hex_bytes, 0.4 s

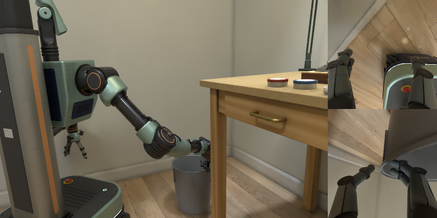R 237 589 1198, 28 74 61, -95 11 30, 34, tips 0 -26 145, 12 25 147, -12 25 146. L -561 545 1337, 0 100 0, 91 0 -42, 126, tips 0 75 145, 12 -74 147, -12 -74 147. Camera 855, -1 21 98, 100 5 0

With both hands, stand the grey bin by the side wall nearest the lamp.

8548188987F68017FFBA1800800800800800800800800800800800800800800800000800800800800800800800800800
